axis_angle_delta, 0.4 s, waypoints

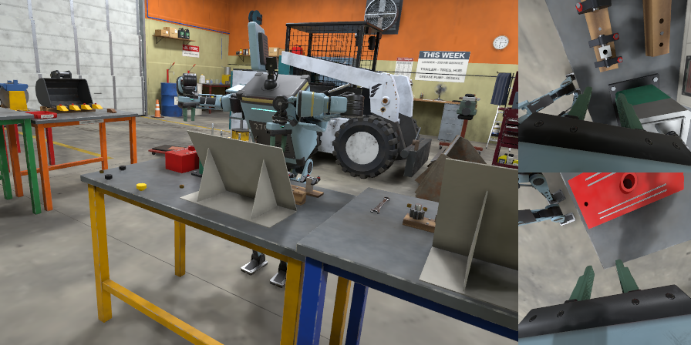R 377 -358 1007, 0 0 -100, 99 -14 0, 40. L 427 244 943, 0 1 -100, 89 -45 0, 46. Base. Camera 1785 1018 1269, -81 -52 -27, -55 83 6

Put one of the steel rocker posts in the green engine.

right position: 0.0 0.0 -0.1; rotation: -0.73 0.67 0.17 0.1
left position: 1.7 6.1 -6.3; rotation: -0.01 0.00 1.00 26.6
base: 0.0 0.0 0.0
